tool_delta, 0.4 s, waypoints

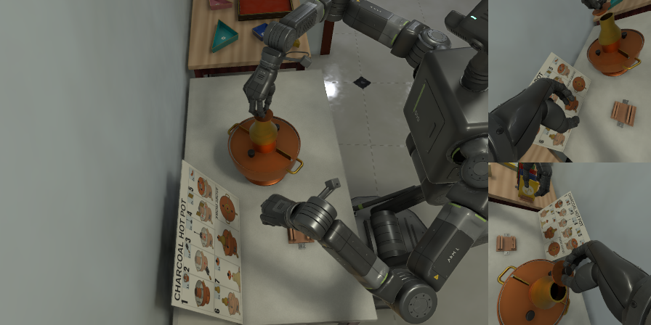R 5 845 775, 0 100 0, -61 0 -79, 13, tips 15 31 124, 24 60 125, 6 60 125, -10 43 56, -22 42 51. L 44 902 438, 5 100 9, 77 2 -64, 33, tips 15 -23 125, 23 -70 125, 6 -70 125, -10 -41 66, -21 -39 60. Base. Camera 1932, -5 82 57, 100 6 0

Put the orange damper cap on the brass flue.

R476470505500500500487t501514495i499492498m500493497r500500500l501499501 L500500500500500500501t500501500i500500500m501500500r500500500l500499499 B500500500
